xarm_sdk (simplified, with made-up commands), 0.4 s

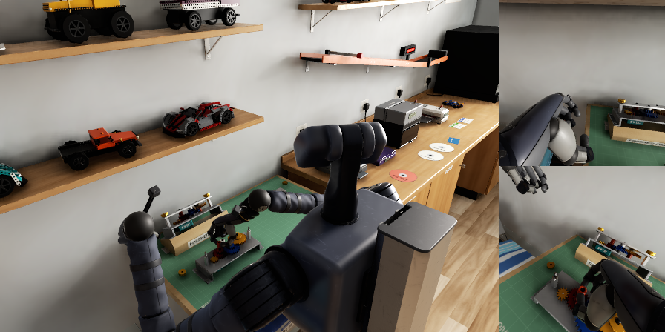R 485 20 71, -7 37 -93, 96 27 3, 4, tips 18 33 106, 18 59 108, 7 45 62, -10 42 56, -22 42 51. L 560 227 192, 26 -55 -79, -91 -42 0, 22, tips 16 -21 106, 17 -72 108, 6 -43 74, -10 -41 66, -21 -39 59. Base. Camera -296 554 848, 67 -59 -45, -67 -75 -3
right.set_servo_cartesian([485.1, 20.3, 70.6, 177.9, -21.7, 106.3])
right.set_gripper_position(32)
right.move_thumb(18.2, 33.1, 106.1)
right.move_index(18.2, 58.8, 107.9)
right.move_middle(6.6, 44.8, 62.5)
right.move_ring(-9.7, 42.3, 56.1)
right.move_little(-22.0, 41.7, 51.2)
left.set_servo_cartesian([560.0, 226.5, 191.9, 179.9, -37.4, -64.9])
left.set_gripper_position(194)
left.move_thumb(16.2, -20.9, 106.1)
left.move_index(16.6, -72.2, 107.8)
left.move_middle(6.4, -43.3, 73.9)
left.move_ring(-10.0, -40.5, 65.7)
left.move_little(-21.3, -39.4, 59.4)
base.move(0.0, 0.0, 0.0)

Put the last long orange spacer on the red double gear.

right.set_servo_cartesian([485.4, 20.4, 56.5, 177.9, -21.7, 106.3])
right.set_gripper_position(5)
right.move_thumb(18.1, 37.7, 103.6)
right.move_index(19.3, 51.7, 104.4)
right.move_middle(6.7, 44.8, 62.4)
right.move_ring(-9.8, 42.5, 55.8)
right.move_little(-21.6, 41.7, 51.3)
left.set_servo_cartesian([560.1, 226.4, 191.9, 179.9, -37.4, -64.9])
left.set_gripper_position(195)
left.move_thumb(16.1, -20.8, 106.1)
left.move_index(16.3, -72.5, 107.5)
left.move_middle(6.4, -43.6, 73.8)
left.move_ring(-10.0, -40.7, 65.2)
left.move_little(-21.0, -39.5, 59.5)
base.move(0.1, 0.0, 0.0)
